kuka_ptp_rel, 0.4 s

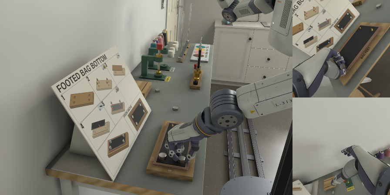R joints 39 64 3 116 -113 84 -91, 543 -362 459, 49 66 -57, 75 -65 -11, 96, tips 15 -12 123, 21 106 124, 4 106 125, -13 107 122, -28 104 102. L joints 71 78 -102 92 108 -26 -34, 503 432 42, 0 0 -100, -85 53 0, 15, tips 16 -32 124, 24 -61 125, 6 -61 125, -10 -43 56, -22 -41 51. Torso joints 781. Base. Camera 576 1036 515, 5 -90 -43, -100 -6 2

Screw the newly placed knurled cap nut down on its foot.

R: PTP_REL {A1 0.22, A2 0.03, A3 -0.17, A4 -0.14, A5 0.06, A6 0.01, A7 -0.03}
L: PTP_REL {A1 -8.21, A2 -7.05, A3 13.98, A4 -15.19, A5 16.78, A6 -26.16, A7 -43.30}
L: GRIP(0.1)
L: SET_thumb({thumb_x -0.3, thumb_y -1.2, thumb_z -0.6})
L: SET_index({index_x -0.1, index_y 0.9, index_z 0.0})
L: SET_middle({middle_x 0.0, middle_y 1.0, middle_z 0.0})
